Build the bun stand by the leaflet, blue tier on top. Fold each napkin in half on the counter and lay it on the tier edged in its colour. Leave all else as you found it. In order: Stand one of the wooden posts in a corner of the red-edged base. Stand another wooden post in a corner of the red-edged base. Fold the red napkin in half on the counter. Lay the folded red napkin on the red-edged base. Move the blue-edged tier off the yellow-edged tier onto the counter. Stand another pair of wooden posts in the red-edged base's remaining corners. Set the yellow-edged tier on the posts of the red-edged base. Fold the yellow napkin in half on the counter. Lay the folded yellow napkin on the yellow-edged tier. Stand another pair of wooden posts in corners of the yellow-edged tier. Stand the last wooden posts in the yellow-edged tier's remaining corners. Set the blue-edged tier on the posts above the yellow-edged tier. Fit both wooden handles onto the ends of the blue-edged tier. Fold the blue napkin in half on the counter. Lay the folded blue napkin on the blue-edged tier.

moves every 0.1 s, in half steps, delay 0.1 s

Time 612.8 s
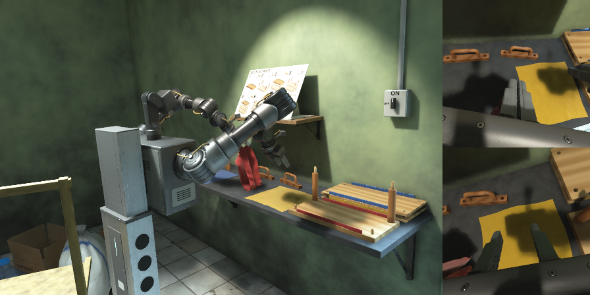C510 R577592628550578536558500419044e560513551 L537572665570569521529500404002e440508684

L485510552499496504500
L484508554499496504500e476506525
L485512550499496504500e479506522
L486514547499498504500e480510524
L486520547499498504500e484514525
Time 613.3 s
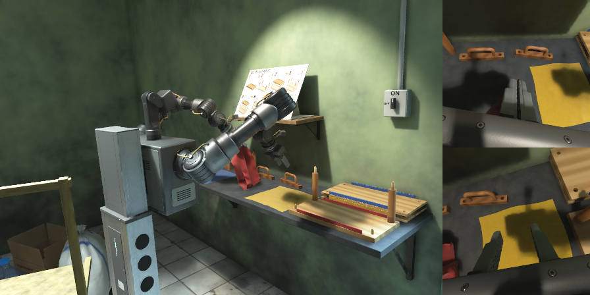C510 R577592628550578536558500419044e560513551 L534575678566571522532500405002e435510691

L486524547497496505500
L487526545497496505500
R500500500 L487526545499496504500
L487524545499496504500
L486524545
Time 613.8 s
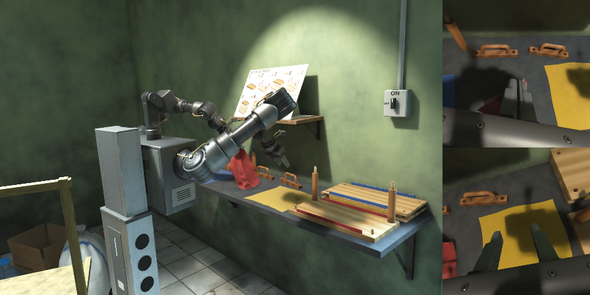C510 R577592628550578536558500419044e560513551 L530581690563574523535500406002e432515697

L486528545499498502500
L486534545499496504500
L487540543497496505500
L488542541497496505500
L488546541497496505500
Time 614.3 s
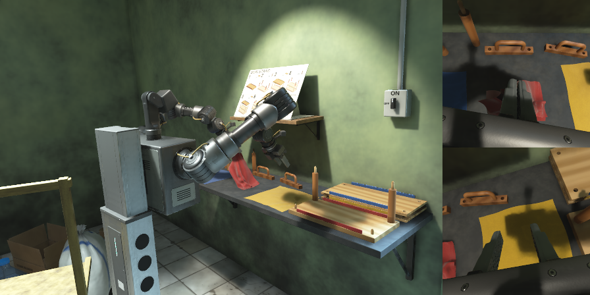C510 R577592628550578536558500419044e560513551 L527590701559577524538500407002e429521703

L488546541499496504500
L490548538499496504500e499524513
L491548534499496504500
L491550527497496505500
L490552525497496505500
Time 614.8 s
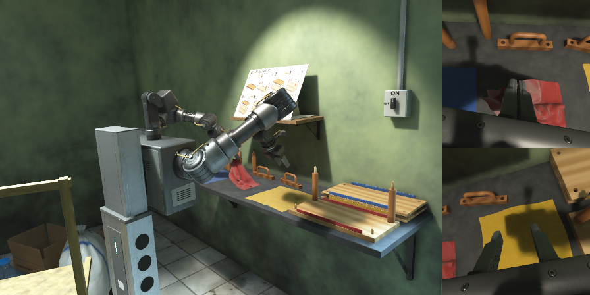C510 R577592628550578536558500419044e560513551 L525603710555580525541500409002e429528706

L492552525499496504500
L492554523499496504500
L495552520499496504500
L496550516497496503500
L497550511497496503500
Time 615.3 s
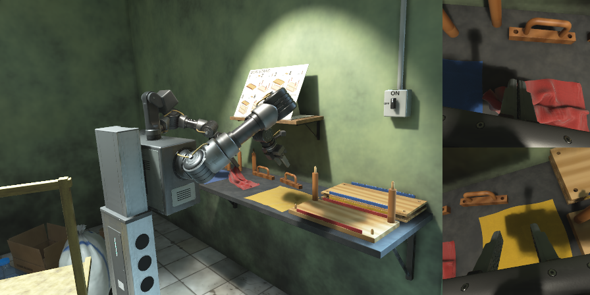C510 R577592628550578536558500419044e560513551 L523616715551582525544500410002e431537709

L496550509499496504500
L498550507499498504500
L497550505499498504500e514522498
L498540507499498502500
L497528503499498502500
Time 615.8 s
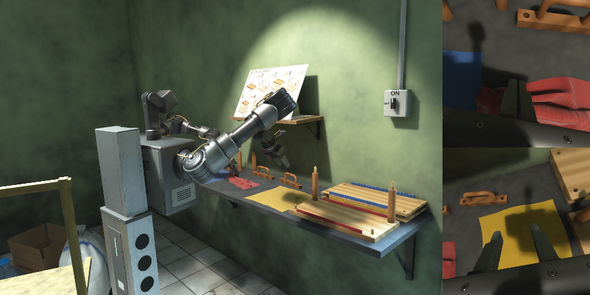C510 R577592628550579536558500419044e560513551 L522628717548584525546500411002e434543709

L499516502
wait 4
L499504502
R501500502
hold
hold
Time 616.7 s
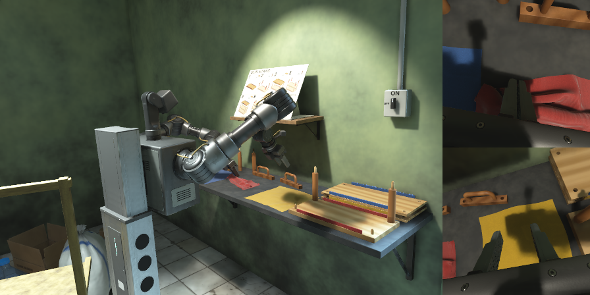C510 R577592628550578536558500419044e560513551 L522630717547585525546500411002e434544709

R501500502
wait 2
R495506512499500502500
R490514524 L501504502500498500500
R482524540497500505500 L501502504498496501500
R476530550495500505500 L500500506499496502500
R474532557495500505500
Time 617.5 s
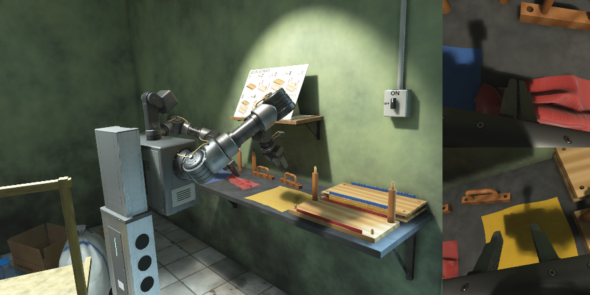C510 R574596635548581535558500419044e559514559 L522630718546585525548500412002e435544709

R474532557495500505497 L499500502501496502500
R474532555495500505500 L501498502
R474532555497500505500 L501498502499496502500
R474532555497500505500e482516561 L501498502
R474532555498500507500e479516560 L501496502500496500500
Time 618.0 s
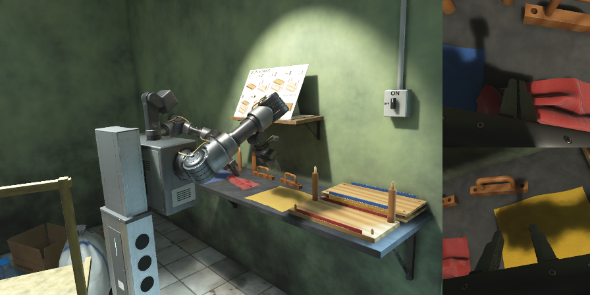C510 R568605649544584531558500418041e555519576 L522629718544586526550500414002e436544708

R474530555495500505500 L501496502500496500500
R473532553495498505500 L499496502500496500500
R472532556497498505500 L499496504499496502500
R473532553498500507500
R473532553497500505500
